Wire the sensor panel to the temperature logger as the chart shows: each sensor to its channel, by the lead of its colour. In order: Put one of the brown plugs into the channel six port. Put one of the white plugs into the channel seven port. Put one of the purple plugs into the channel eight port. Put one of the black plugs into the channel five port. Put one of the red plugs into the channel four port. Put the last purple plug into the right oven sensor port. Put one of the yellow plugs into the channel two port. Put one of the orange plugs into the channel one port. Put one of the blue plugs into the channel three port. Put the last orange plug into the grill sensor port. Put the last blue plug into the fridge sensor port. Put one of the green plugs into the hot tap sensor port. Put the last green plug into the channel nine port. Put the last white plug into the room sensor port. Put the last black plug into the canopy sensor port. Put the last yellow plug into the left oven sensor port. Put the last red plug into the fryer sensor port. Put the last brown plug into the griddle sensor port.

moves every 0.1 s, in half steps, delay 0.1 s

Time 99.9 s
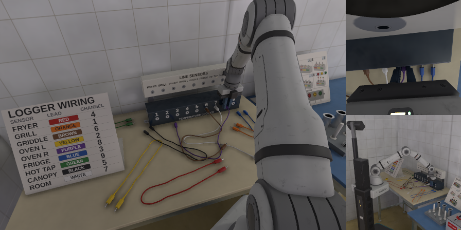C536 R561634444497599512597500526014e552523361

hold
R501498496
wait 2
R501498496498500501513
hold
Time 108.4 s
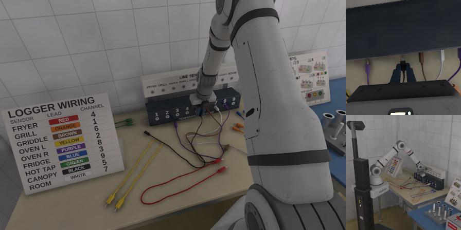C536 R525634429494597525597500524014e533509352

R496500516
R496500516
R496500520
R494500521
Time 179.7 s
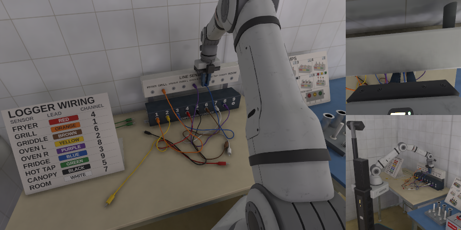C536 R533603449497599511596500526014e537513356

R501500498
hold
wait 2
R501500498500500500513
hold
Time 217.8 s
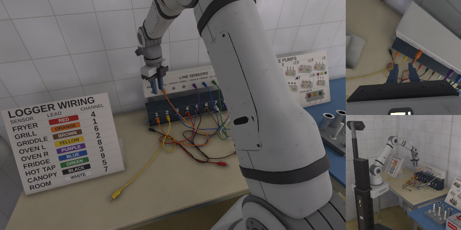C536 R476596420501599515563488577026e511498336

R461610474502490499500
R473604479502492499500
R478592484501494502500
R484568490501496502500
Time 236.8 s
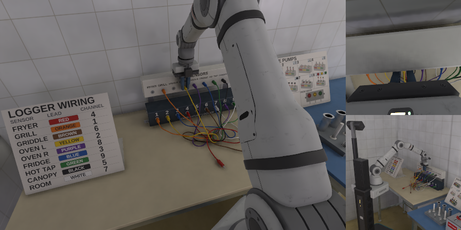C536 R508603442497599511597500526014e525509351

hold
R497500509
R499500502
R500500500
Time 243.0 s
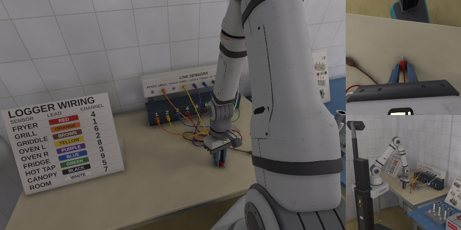C536 R536644361506599487411500454015e535497340

hold
hold
R497480503500496500500
R492458509500488500500
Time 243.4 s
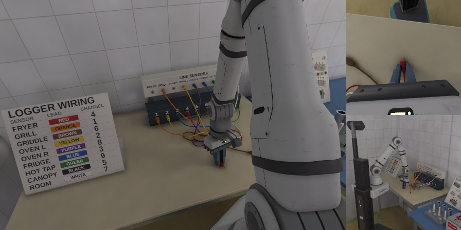C536 R536643361506599487411500454014e535497340

R479438521500470500500
R465428536500452500500
R452418548500434500500
R445414554500426500500
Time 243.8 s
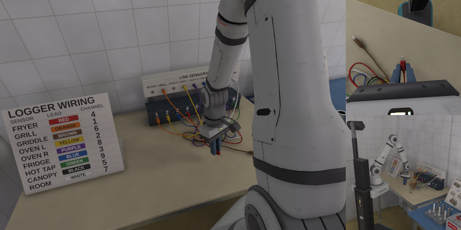C536 R531630366509599490425500434014e532491332

R444418557501422502500
R443426559501420502500
R443440559498420501500
R442454557500420500500
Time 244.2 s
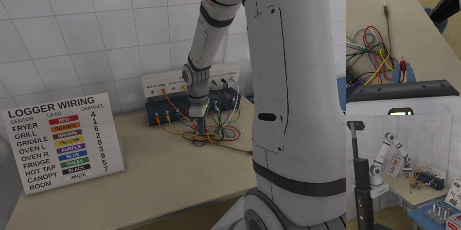C536 R519614378513599496472500404014e527486322

R440466558500422500500
R440470558501422502500
R440474558501420502500
R440476558501420502500
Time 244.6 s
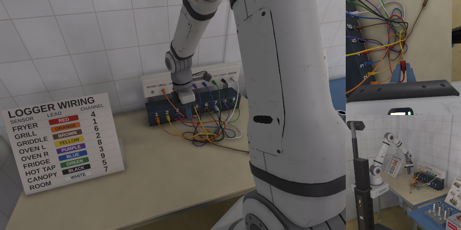C536 R507606389514599504527500404014e523486322

R440478558500420500500
R438478558500420500500
R438478558501420502500
R438480557501420502500
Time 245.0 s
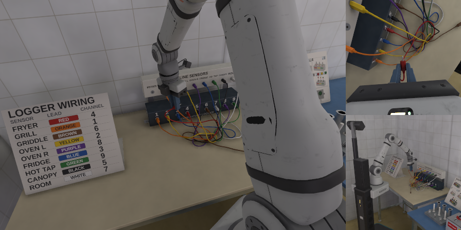C536 R494602401510599510575499434014e518489325

R438482558501420502500
R438486558501422502500
R442492557501424502500
R444500557502428501500
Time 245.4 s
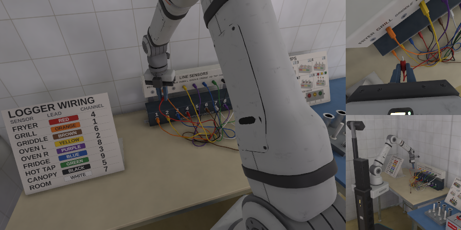C536 R482598413502599514599500483014e514494331

R452512550502440501500
R462520541500452500500
R478524530500470500500
R489524520
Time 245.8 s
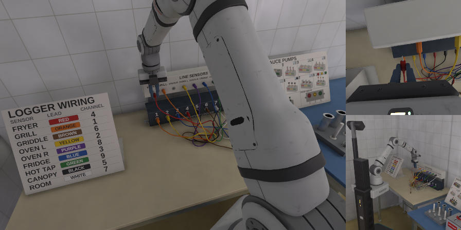C536 R472601422497599514597500523014e510501338

hold
R501504502501500502500
hold
hold
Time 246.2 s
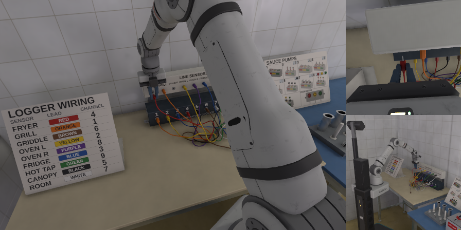C536 R472604424496599514597500526014e509504341

R500500500
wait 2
R498496507500498500500
R498496513500496500500
R497498518
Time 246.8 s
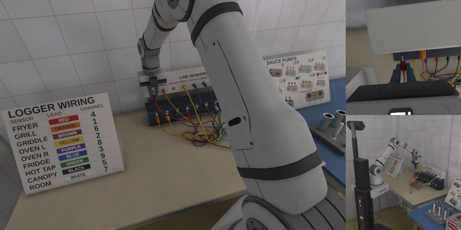C536 R472603424496599514596500526014e509504341

R496500516
R496500514
R496498514
R496498516
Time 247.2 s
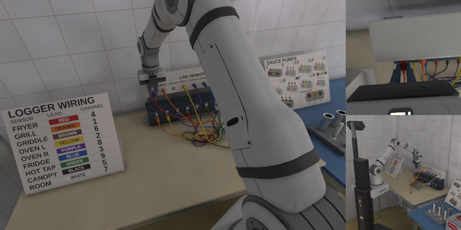C536 R471603428496599514596500527014e508506343

R496500516
R495500518
R493500519
R494500521
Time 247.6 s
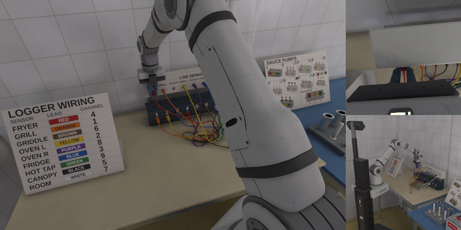C536 R470603430496599513596500527014e508508345

R494500521
hold
hold
R496500507
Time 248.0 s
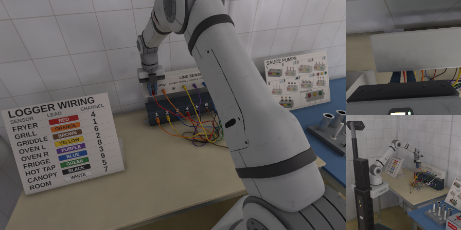C536 R470603431496599512596500527014e507510347

R499500502
R499500498
R499500496
hold
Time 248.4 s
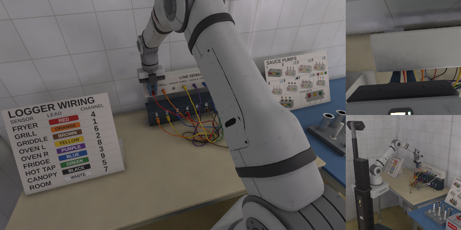C536 R470603431496599514596500527014e508509346

hold
hold
R501500496500500500513
hold
hold
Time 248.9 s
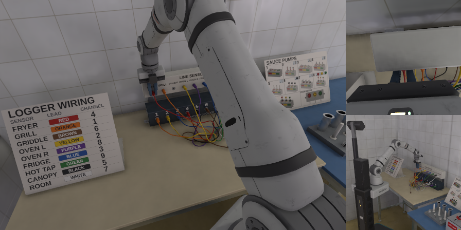C536 R470603431496599515596500527016e508508345

hold
R500498500
hold
R501488498
R506472492500502500500
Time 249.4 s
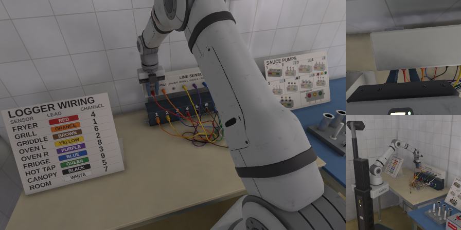C536 R470603431496599514596500527027e508508345

R516464483500508500500
R530470476500518500500
R550484466500530500500
R573496457499544498500
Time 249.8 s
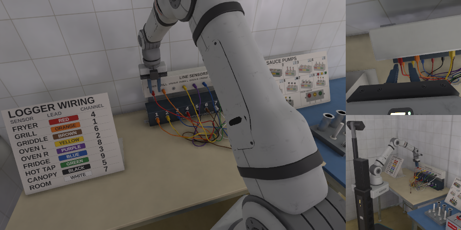C536 R476597426497599515599500516027e511502340

R594506444498556499500
R606516436498564501500
R613524432500568500500
R615528432499570498500
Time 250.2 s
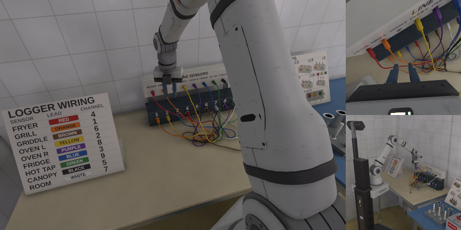C536 R494599416502599514598501479027e518495334

R613530430499570498500
R613532432498570499500
R615532432498570499500
R613532432499572498500
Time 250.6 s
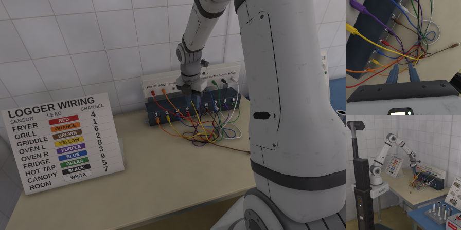C536 R517606402509599511576500435027e526489327

R613532430499570498500
R611534431500570500500
R611536433500570500500
R611538433499570498500
